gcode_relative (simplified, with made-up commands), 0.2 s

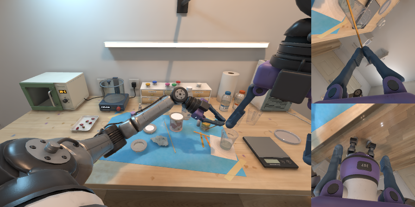R 371 67 353, 0 0 -100, 0 -100 0, 100. L 623 218 174, 44 -78 -44, 86 23 45, 0. Camera 102 66 519, 60 64 -48, 73 -69 0

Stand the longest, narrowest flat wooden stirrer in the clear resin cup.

T2 G91 G1 X7.3 Y-2.9 Z34.9 A-3.6 B1.5 C7.0 S0.0
